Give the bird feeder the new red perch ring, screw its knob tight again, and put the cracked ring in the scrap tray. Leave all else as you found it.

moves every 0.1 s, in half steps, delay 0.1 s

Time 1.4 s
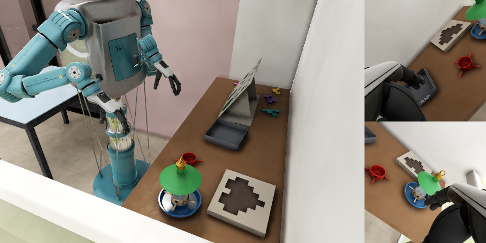C533 R440628436500600500588500452096t515488623i524605624m506606625e347596449 L485626510500600500412500548096t515512623i521394624m504394625e463624578

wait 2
Ri501500500
Ri502500500m501500500
Rm502500500
Rm502500500
hold
Ri501500500
hold
Ri500498501
R515494505500508500500t500505501i500491501m500494500 L504508491495516497500t500494501i500506501m500506500e524500520
R536484512500518500500t500511501i500486501m500488500 L511520476488540491500t500489501i500511501m500512500e547502549
R560476517500528500500t500512501i500488500m500488500 L517528467484554488500t500489501i500512501m500512500e549502566
R571472520500536500500t500513500i500490500m500488500e621544471 L518530465482556490500t500488500i500511500m500512500
R575468523500540500500t500512500i500489500m500488500e647560493 L518530465481552492500t500488500i500511500m500512500
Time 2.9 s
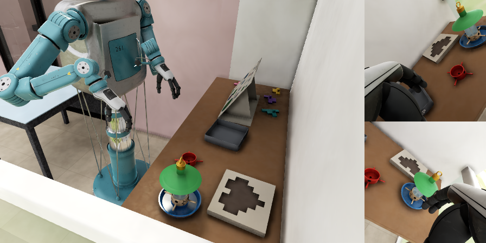C533 R448625439500600500580500440077t515500624i524590626m506594625e364602442 L487630505505599491429510570079t515500625i521407626m504406625e472624589

R571468524500536500500t500512500i500489500m500488500 L517526469483546492500t500488500i500510500m500512500
R561472520500530500500t500512500i500491500m500488500 L514522472485540493500t500488500i500511500m500512500
R553476518500526500500t500504500i500499500m500498500e600508503 L511520476487536493500t500489500i500511500m500512500
R555476520500524498500t500499500i500499500m500499500e584458463 L511520476489534494500t500490500i500512500m500512500
R555476518500524498500t500502500i500498500m500497500e574402426 L511518478489534494500t500491500i500506500m500505500
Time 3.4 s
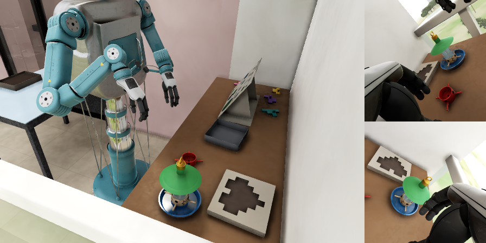C533 R465617445500600500558500419050t515514624i524579626m506580625e395605441 L491636496506597477461524589042t515482625i521425626m504426625e481622598

R552478514500526500500t500505499i500496499m500496499e571374421 L511518480489532494500t500497500i500506500m500505500
R550478513502526500500t500501500i500499500m500499500e575378447 L510516482489530494500t500497500
R550478515502526500500t500501500i500499500m500499500e578394472 L510514484489530494500m500501500
R561474520502532500500i500501500e593394494 L508510490493522496500t500492498i500506498m500503499
R579468523502540500500e611390516 L505504495496510499500t500498500i500502500m500501500
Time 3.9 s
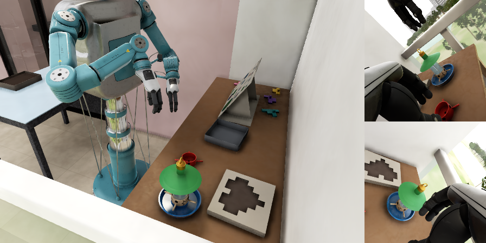C533 R478612448500600500540500408045t515516624i524576625m506577625e411581429 L493640491504595468487533594029t515476625i521432626m504432625e487618600

R583462524500544498500e609396534 Li500499500
R573464522498538498500e593420545
R551474517498528498500e561452538
R525488508
R508496502
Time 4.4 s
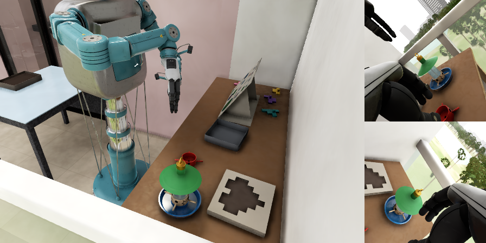C533 R497604454500600499506499400044t515517624i524576625m506576625e436558437 L494641491503594466491534594026t515474625i521433625m504433625e489616601

hold
hold
B501498500
B506492500
B514481500
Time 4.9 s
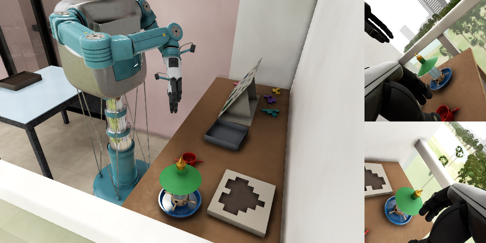C533 R497603454501600499506499400044t515517624i524576625m506576625e437558436 L494641490503594466491534594026t515474625i521433625m504433625e489617599

B522470500
B528461500
B532454500
B534451500
B535451500
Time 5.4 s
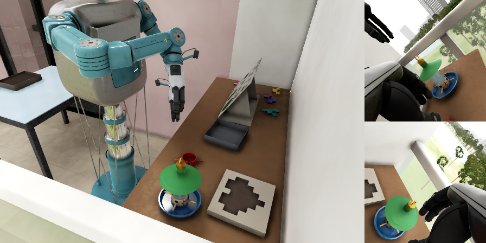C533 R500604430501600499506499400044t515517624i524576625m506576625e440558410 L497641466503594466491534594026t515474625i521433625m504433625e492617573

B534453500
B530458500
B524465500
B518474500
B511485500
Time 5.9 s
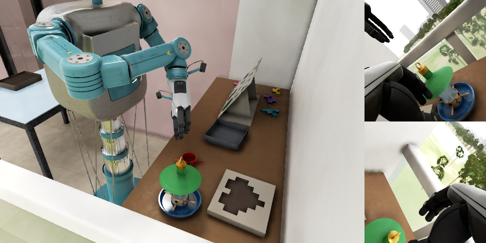C533 R503604403500600500506500400044t515517624i524576625m506576625e442558387 L500641439503594466491534594026t515474625i521433625m504433625e495616550

hold
hold
hold
R498500500
L501502496
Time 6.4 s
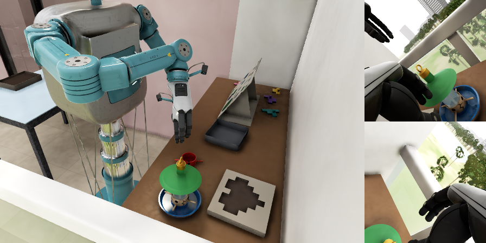C533 R504603400501600500506499400044t515517624i524576625m506576625e443558382 L500641436503594466491534594026t515474625i521433625m504433625e496616546

hold
hold
hold
R500508500e500506500 L500508500e498508500
R500522498e502520498 L500522500e498524500
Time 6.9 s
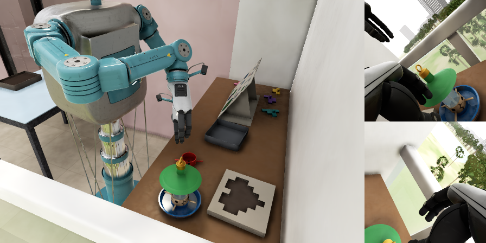C533 R504604399501600500506500400044t515517624i524576625m506576625e443559382 L500641435503594466491534594026t515474625i521433625m504433625e496617545

R500538500e503536497 L500538500e496542499
R502550500e505544495 L500550500e496550499
R502556498e505544495 L500556500e496552499
R500550498e505542495 L502550500e498550500
R500544500e506540493 L500544500e498548498
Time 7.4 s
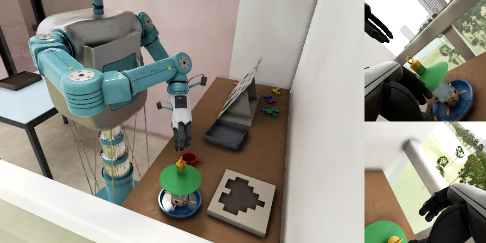C533 R504614399500600500506500400044t515517624i524576625m506576625e444567381 L500651435503594466491534594026t515474625i521433625m504433625e495627545

R500540502e506536493 L500540500e500546498
R500540500e506536493 L500540500e500546498
R500534500e506534493 L500534500e501546496
R498522500e506526493 L500524500e503544497
hold
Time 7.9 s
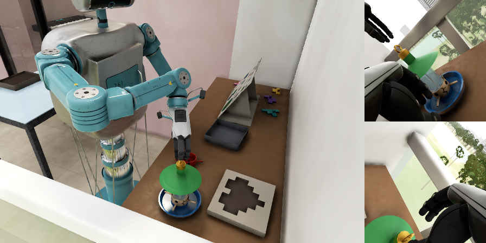C533 R504625399501600500506500400044t515517624i524576625m506576625e445577379 L500662435503594466491534594026t515474625i521433625m504433625e495639545

L500500500
hold
hold
hold
R497518503e500498500 L500524480492500500500
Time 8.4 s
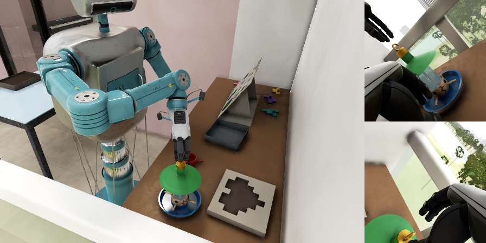C533 R504626399501600500506500400044t515517624i524576625m506576625e445578379 L500663435503594466491534594026t515474625i521433625m504433625e495642545

R494534507502500502500e503494503 L500546461484500499500
R497544505e503494503 L501562449478500497500
R500544502e503494503 L501564447476500497500
R500544500e503494503 L502558455482500498500
R500540500t500503500i500498500m500497500e507494506 L501546467
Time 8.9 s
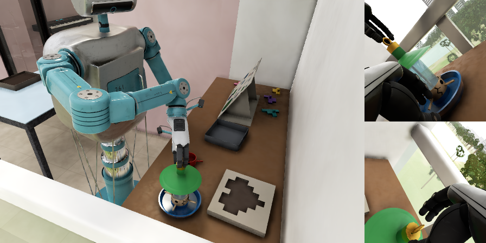C533 R503635400499600500506500400044t515517624i524576625m506576625e446577380 L501676424504588452492548587026t515474625i521433625m504433625e490645539

R500526500t500508500i500492500m500492500e503496503 L503538476
R500510500t500504500i500498500m500498500 L502532480t500497500i500502500m500503500
Rt501520495i499491498m500491497 L501520488500498500500t500494500i500504500m500505500
Rt500503500i500497500m500496500 L499508496i500504500m500505500
Rt500497501i500497501 Lt500496500i500505500m500505500
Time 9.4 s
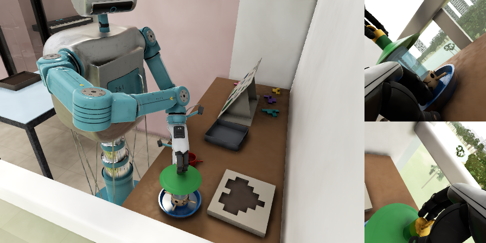C533 R503640400500600500506500400029t516526624i523571625m506570624e447577380 L501683419505587450492550586020t515471624i521435625m504435625e489644534

Rt500507499i500498500m500497500 Lt500496500i500505500m500505500
Rt503528490i499488496m500488495 Lt500496500i500505500m500505500
Rt505540481i498482493m499482491 Lt500496500i500505500m500506500
Rt504537483i498484494 Lt500496500i500505500m500501500
Rt504539481i497481494m499479491 Lt500496500i500501500m500500499
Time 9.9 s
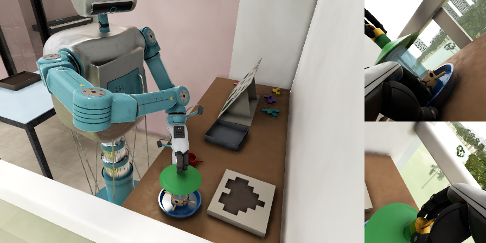C533 R503640400499600500506500400022t516529623i524566624m506567624e447577380 L501684419505587450491550586006t515463624i521442626m504443626e489644534

Rt505539481 Lt500496500
Rt504535485i498484495m500483493 Lt500495500
R498500498t503528489i498488496m500486495 Lt501483493i499514495m500507497
Rt502521493i499491498m501490497 Lt504467482i498526488m501514494
R500500498500492500500t503530488i498487496m500484494 Lt507457469i497534480m501519490
R498500498500478500500t504534485i498484495m500482492
